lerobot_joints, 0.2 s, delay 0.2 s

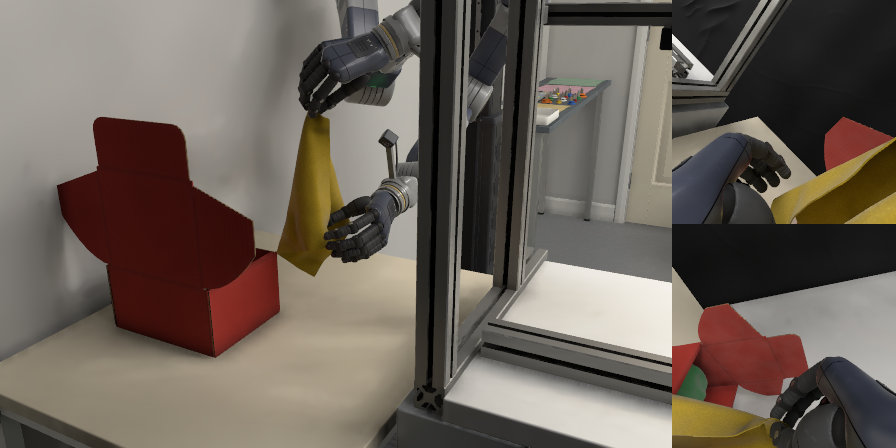R joints -38 51 -13 64 -55 -108 26, 545 -17 357, 3 -66 -75, 96 -20 21, 0, tips 15 42 122, 21 56 125, 5 56 125, -13 52 122, -28 54 109. L joints 88 -31 -76 69 134 -14 -87, 564 6 159, 72 -65 -24, -67 -74 0, 49, tips 15 -15 124, 21 -79 125, 4 -79 126, -13 -80 122, -27 -81 110. Torso joints 742. Base. Camera 1452 559 549, -81 -49 -34, -51 86 -3
{"right_j1.pos": -37.9, "right_j2.pos": 51.2, "right_j3.pos": -13.1, "right_j4.pos": 63.7, "right_j5.pos": -55.4, "right_j6.pos": -107.6, "right_j7.pos": 26.3, "right_grip.pos": 0, "right_thumb_x.pos": 15.3, "right_thumb_y.pos": 41.9, "right_thumb_z.pos": 122.4, "right_index_x.pos": 21.5, "right_index_y.pos": 56.3, "right_index_z.pos": 124.9, "right_middle_x.pos": 4.5, "right_middle_y.pos": 55.9, "right_middle_z.pos": 124.5, "right_ring_x.pos": -12.7, "right_ring_y.pos": 51.9, "right_ring_z.pos": 121.7, "right_little_x.pos": -27.6, "right_little_y.pos": 54.1, "right_little_z.pos": 109.2, "left_j1.pos": 88.1, "left_j2.pos": -31.2, "left_j3.pos": -75.6, "left_j4.pos": 69.2, "left_j5.pos": 133.8, "left_j6.pos": -14.2, "left_j7.pos": -86.9, "left_grip.pos": 51, "left_thumb_x.pos": 14.7, "left_thumb_y.pos": -14.9, "left_thumb_z.pos": 124.1, "left_index_x.pos": 21.3, "left_index_y.pos": -78.9, "left_index_z.pos": 125.3, "left_middle_x.pos": 3.7, "left_middle_y.pos": -78.8, "left_middle_z.pos": 125.6, "left_ring_x.pos": -12.6, "left_ring_y.pos": -79.6, "left_ring_z.pos": 121.7, "left_little_x.pos": -27.4, "left_little_y.pos": -81.3, "left_little_z.pos": 109.6, "t1.pos": 741.7, "forward.pos": 0.0, "left.pos": 0.0, "turn_left.pos": 0.0}

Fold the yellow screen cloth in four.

{"right_j1.pos": -38.0, "right_j2.pos": 51.3, "right_j3.pos": -13.1, "right_j4.pos": 63.7, "right_j5.pos": -55.4, "right_j6.pos": -107.6, "right_j7.pos": 26.3, "right_grip.pos": 0, "right_thumb_x.pos": 15.9, "right_thumb_y.pos": 48.6, "right_thumb_z.pos": 120.3, "right_index_x.pos": 20.8, "right_index_y.pos": 50.9, "right_index_z.pos": 122.8, "right_middle_x.pos": 4.6, "right_middle_y.pos": 54.8, "right_middle_z.pos": 124.2, "right_ring_x.pos": -12.7, "right_ring_y.pos": 52.7, "right_ring_z.pos": 121.7, "right_little_x.pos": -27.5, "right_little_y.pos": 54.1, "right_little_z.pos": 109.2, "left_j1.pos": 92.2, "left_j2.pos": -40.3, "left_j3.pos": -67.2, "left_j4.pos": 66.0, "left_j5.pos": 133.9, "left_j6.pos": -23.3, "left_j7.pos": -96.6, "left_grip.pos": 44, "left_thumb_x.pos": 14.8, "left_thumb_y.pos": -18.4, "left_thumb_z.pos": 124.1, "left_index_x.pos": 21.1, "left_index_y.pos": -75.5, "left_index_z.pos": 125.3, "left_middle_x.pos": 3.7, "left_middle_y.pos": -76.5, "left_middle_z.pos": 125.4, "left_ring_x.pos": -12.6, "left_ring_y.pos": -75.6, "left_ring_z.pos": 121.7, "left_little_x.pos": -27.4, "left_little_y.pos": -79.4, "left_little_z.pos": 109.6, "t1.pos": 741.7, "forward.pos": -0.2, "left.pos": 0.0, "turn_left.pos": 0.0}
